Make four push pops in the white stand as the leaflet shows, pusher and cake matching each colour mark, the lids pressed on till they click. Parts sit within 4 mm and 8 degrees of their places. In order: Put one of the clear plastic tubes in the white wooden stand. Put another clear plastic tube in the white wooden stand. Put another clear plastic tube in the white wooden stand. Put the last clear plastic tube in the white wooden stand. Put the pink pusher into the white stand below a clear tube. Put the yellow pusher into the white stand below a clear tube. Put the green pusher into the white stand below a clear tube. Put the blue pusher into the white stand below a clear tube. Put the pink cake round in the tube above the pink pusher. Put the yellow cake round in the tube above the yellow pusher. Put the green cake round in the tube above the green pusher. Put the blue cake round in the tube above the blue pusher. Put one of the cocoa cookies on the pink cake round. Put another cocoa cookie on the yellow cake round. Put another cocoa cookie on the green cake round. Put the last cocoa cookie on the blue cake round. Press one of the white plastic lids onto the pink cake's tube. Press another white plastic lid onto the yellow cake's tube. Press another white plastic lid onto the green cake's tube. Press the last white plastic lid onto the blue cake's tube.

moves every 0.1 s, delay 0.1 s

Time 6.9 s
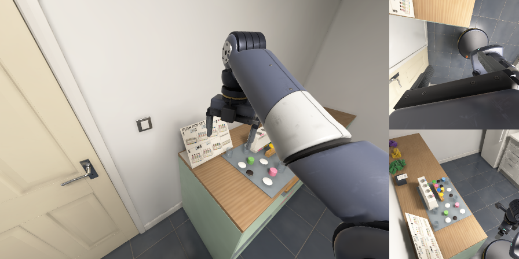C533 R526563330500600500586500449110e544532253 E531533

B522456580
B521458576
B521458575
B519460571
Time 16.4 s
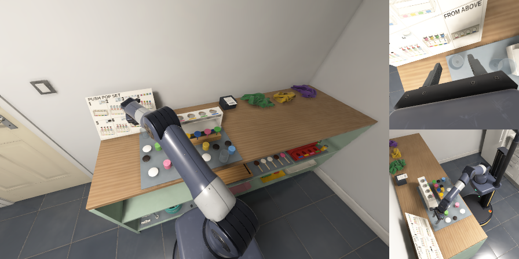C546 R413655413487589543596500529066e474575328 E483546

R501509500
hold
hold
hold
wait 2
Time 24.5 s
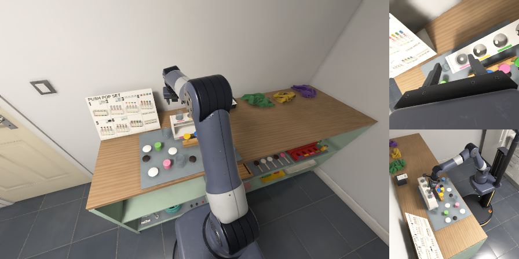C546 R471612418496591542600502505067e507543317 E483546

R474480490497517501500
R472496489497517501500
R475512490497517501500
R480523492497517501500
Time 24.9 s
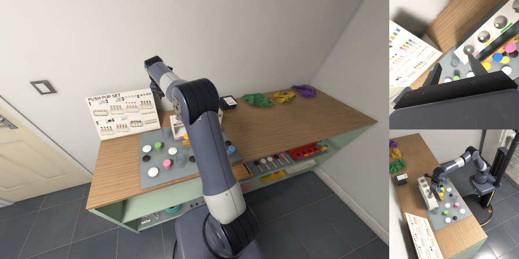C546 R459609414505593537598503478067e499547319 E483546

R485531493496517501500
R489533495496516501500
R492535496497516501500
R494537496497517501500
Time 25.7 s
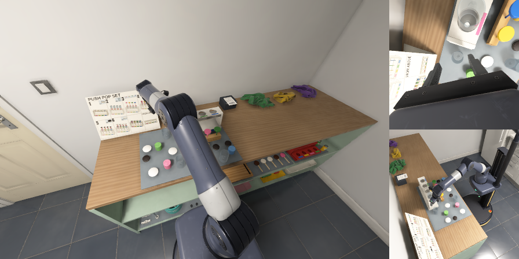C546 R451643411518596522574502432067e487564330 E483546

R499542498498511501500
R501535499498508501500
R502526499499505500500
R501518499
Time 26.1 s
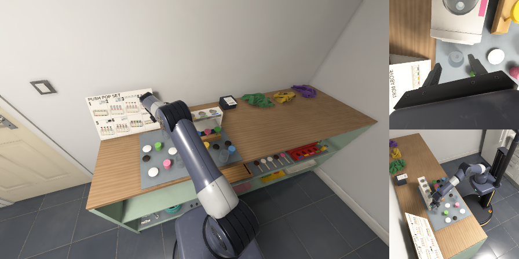C546 R451659411520597516564500423067e484573335 E483546

R501508499
hold
R501499500
hold
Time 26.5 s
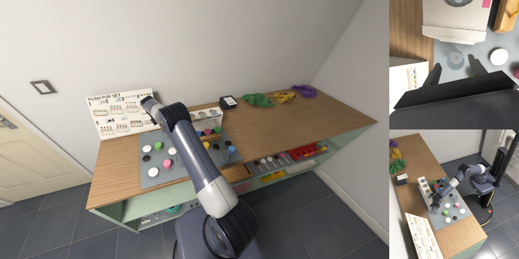C546 R451661411520596517564500423067e484574335 E483546

R501500499
R503505499
R503512499
R503517500
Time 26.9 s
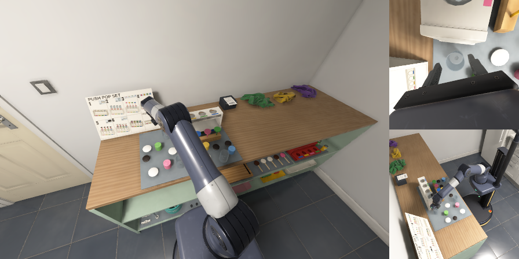C546 R452664411520597517564500423067e483575336 E483546

R502518500
R501515499
R501511499
R501506499
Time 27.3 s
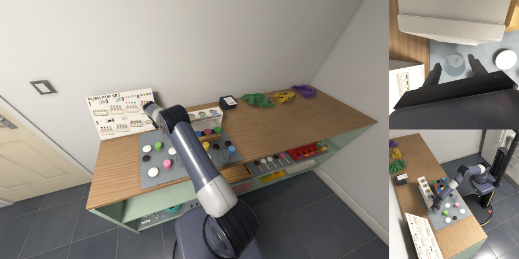C546 R452671411520596517564500423067e483578337 E483546

hold
hold
R501499499500500501480
hold
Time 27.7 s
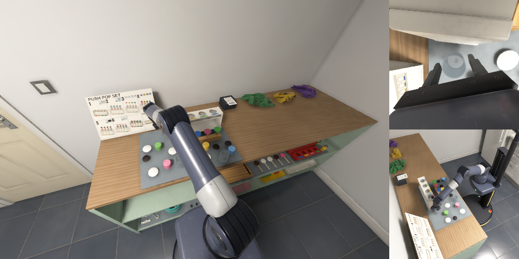C546 R452672410520597517564500423066e483578337 E483546

hold
hold
hold
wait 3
R501487500500499500500
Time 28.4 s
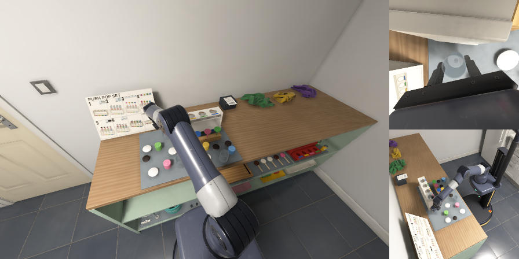C546 R452672410520597516564500423051e483578337 E483546

R501474500500498500500
R502461500500494500500
R504454500500491500500
R506450500500488500500
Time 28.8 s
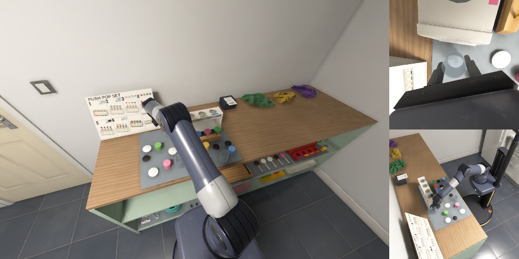C546 R452659411519597518569500427051e485570334 E483546

R507449501500486500500
R509451502500484500500
R511453503500483500500
R514455504500483500500
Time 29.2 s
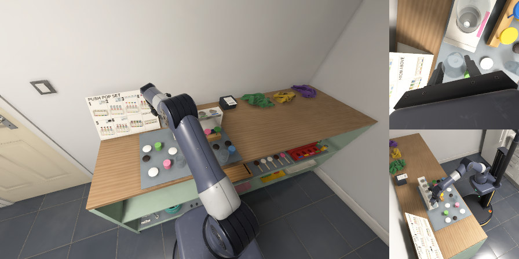C546 R455638412514597522583500445051e491559329 E483546

R516456505500483500500
R519459505500483500500
R522461506500482500500
R526466508500482500500
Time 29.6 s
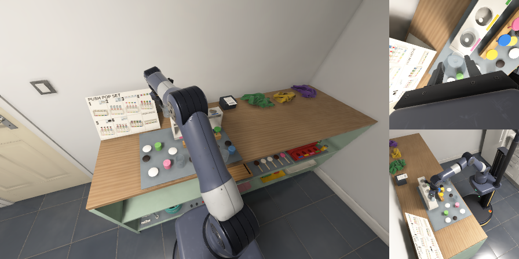C546 R462619414508597524595500469051e499552326 E483546

R530470509501482499500
R535476511501482499500
R540484513500483500500
R542499514500483500500
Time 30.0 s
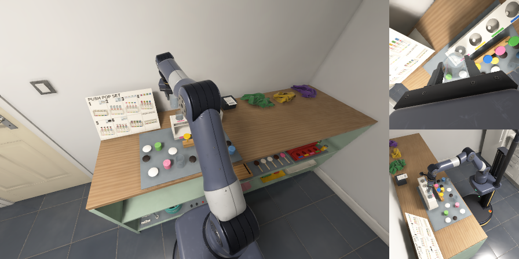C546 R475608419501597526600500496051e507549325 E483546

R541513513500483500500
R534528511500485500500
R526537508501487500500
R517540505501490499500
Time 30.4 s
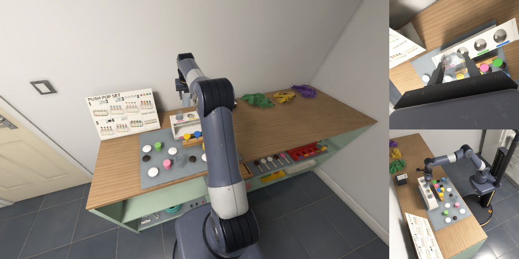C546 R491616425495597525598500520051e515549328 E483546

R509535502500493500500
R503528500500496500500
R501518499
R500509498
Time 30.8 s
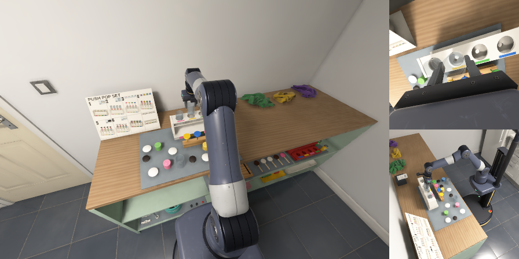C546 R495630426492597525596500529051e516551331 E483546

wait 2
R501499499
hold
R502501499
R502503499
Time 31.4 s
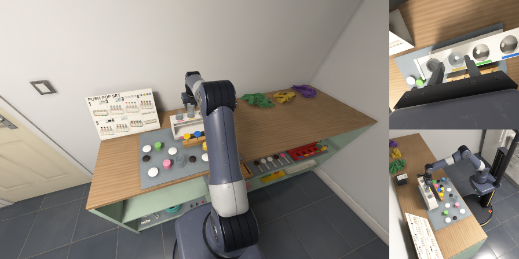C546 R495632426493597525596500529051e516552331 E483546

R502504499
R501504499
R501505499
R500505499
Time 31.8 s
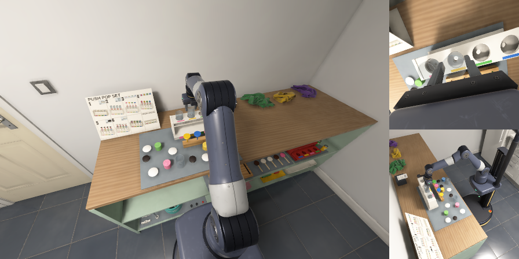C546 R495634426493597525596500529051e516552332 E483546

R500504499
R501504498
R501504498
R501504499
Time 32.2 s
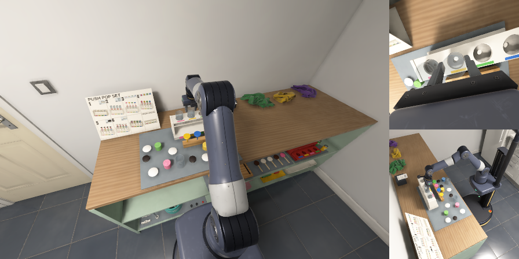C546 R495637426493597525596500529051e516553332 E483546

R500504499
R501504499
R501504499
R501504499
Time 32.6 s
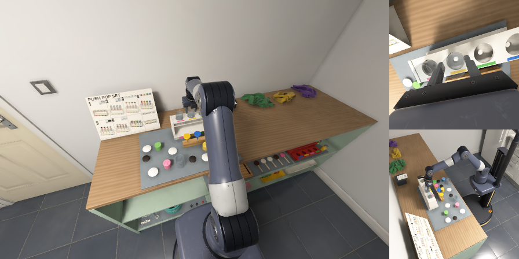C546 R495639426493597525596500529051e515553333 E483546

R500504499
R500504499500500500513
hold
R501500499
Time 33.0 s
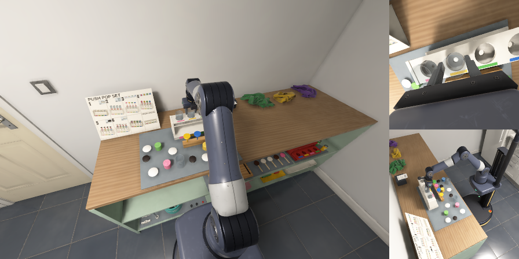C546 R495641426493597525596500529060e515554333 E483546

hold
hold
hold
R501487498
R500475495
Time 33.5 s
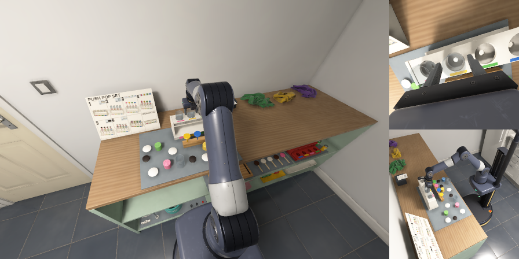C546 R495639425493597525596500529064e515553333 E483546

R496472479
R492480462500500500503
R490490451
R490502448
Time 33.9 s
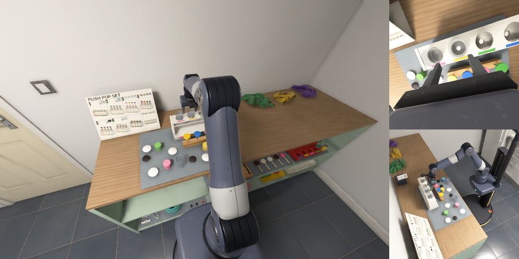C546 R492631412493596525596500529067e516543320 E483546

R490509447
R490512448
R489515449
R489517449
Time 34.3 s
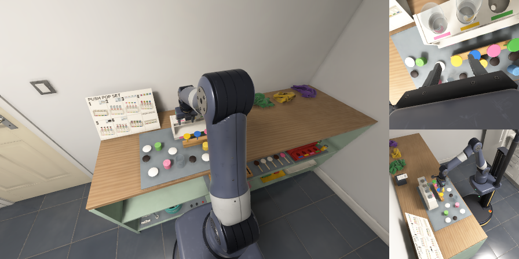C546 R487636389493596525596500529067e515535306 E483546

R490519450
R491521451
R491524453
R491526455
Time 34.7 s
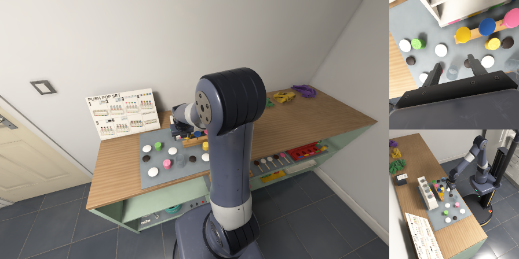C546 R482646368493596525596499529067e514531297 E483546

R492528461
R494528470
R497525483
R499519493
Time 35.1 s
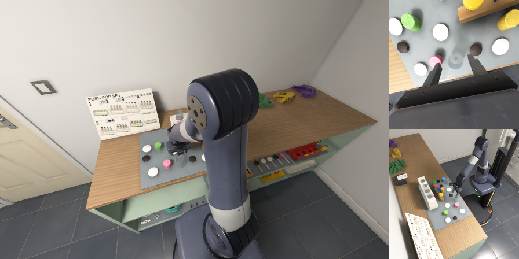C546 R480657355493596525596499529067e510532298 E483546

R500511498
hold
hold
hold
R501499500
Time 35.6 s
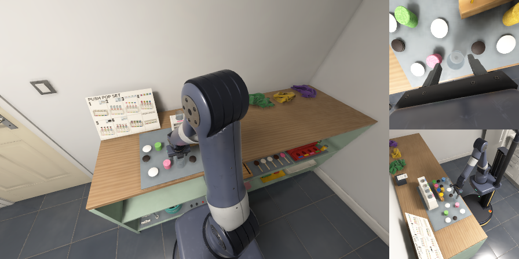C546 R479660354493597525596500529067e509533300 E483546

hold
R501500501
hold
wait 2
R501507500
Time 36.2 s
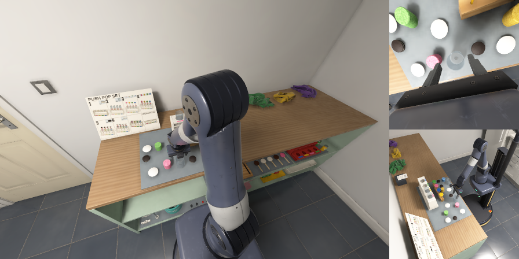C546 R479660355493597525596500529067e509533300 E483546

R502514500
R501518500
R501519500
R501517500
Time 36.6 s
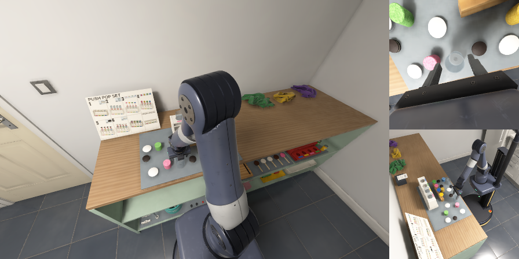C546 R480667355493597525596500529067e505537306 E483546

R501512500
hold
R501501499
hold
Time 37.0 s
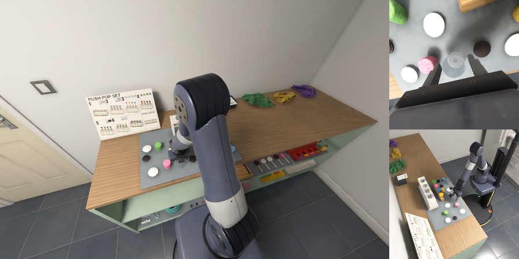C546 R480671355493597525596500529067e504538308 E483546

R500500500500499501480
hold
R501499500500500500500
R501499499
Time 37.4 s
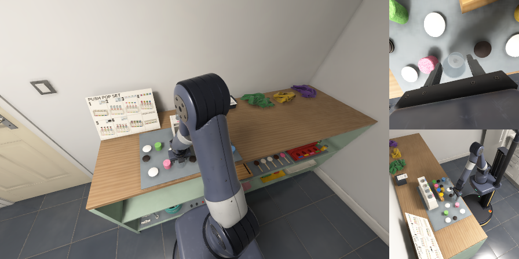C546 R480671355492597525595500530053e504538308 E483546

hold
hold
hold
hold
R501489501
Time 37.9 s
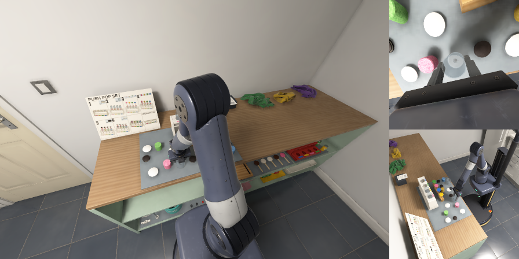C546 R480671355492597525595500530051e504538308 E483546

R503477504
R507467512
R511462521
R513462527
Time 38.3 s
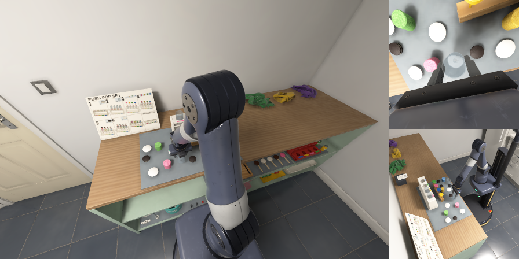C546 R482658360492597525595500530051e511533301 E483546

R515464531
R516466534
R516467534
R517469536
